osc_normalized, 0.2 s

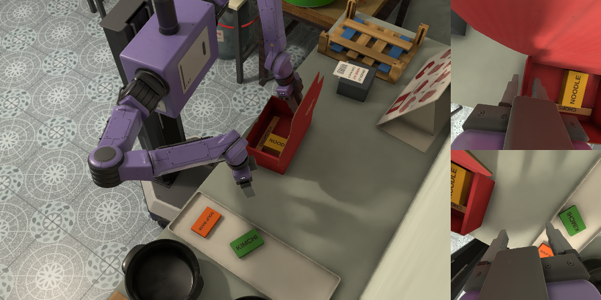R 451 -279 125, 17 10 -98, 57 -82 2, 80. L 470 104 78, 41 0 -91, -2 -100 0, 32. Base. Camera 778 -924 1387, -29 48 -83, 89 45 -6

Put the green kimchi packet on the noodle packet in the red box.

[0.083, -0.275, -0.017, -0.009, 0.022, 0.202, -0.71, 0.000, 0.000, 0.000, 0.000, 0.000, 0.000, 0.33, 0.000, 0.000, 0.000]
